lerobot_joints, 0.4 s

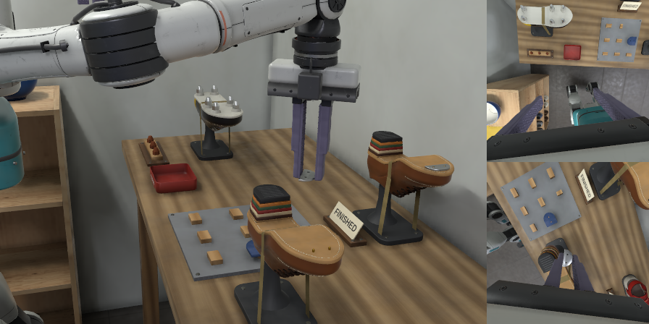R joints 108 60 -100 74 -83 97 -32, 509 -451 218, 1 1 -100, 71 -70 0, 22. L joints 153 35 -111 100 141 -101 59, 336 161 430, 0 0 -100, 0 -100 0, 128. Torso joints 349. Camera 29 -1131 531, 44 83 -34, 88 -47 2
{"right_j1.pos": 107.6, "right_j2.pos": 60.2, "right_j3.pos": -99.9, "right_j4.pos": 73.6, "right_j5.pos": -82.9, "right_j6.pos": 97.3, "right_j7.pos": -32.2, "right_grip.pos": 17, "left_j1.pos": 152.8, "left_j2.pos": 35.4, "left_j3.pos": -111.5, "left_j4.pos": 99.6, "left_j5.pos": 141.5, "left_j6.pos": -100.8, "left_j7.pos": 59.3, "left_grip.pos": 100, "t1.pos": 349.4}

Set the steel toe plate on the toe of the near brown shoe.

{"right_j1.pos": 112.0, "right_j2.pos": 72.3, "right_j3.pos": -103.1, "right_j4.pos": 76.0, "right_j5.pos": -85.7, "right_j6.pos": 99.1, "right_j7.pos": -3.8, "right_grip.pos": 0, "left_j1.pos": 152.9, "left_j2.pos": 35.3, "left_j3.pos": -111.5, "left_j4.pos": 99.4, "left_j5.pos": 141.5, "left_j6.pos": -100.9, "left_j7.pos": 59.2, "left_grip.pos": 100, "t1.pos": 348.4}
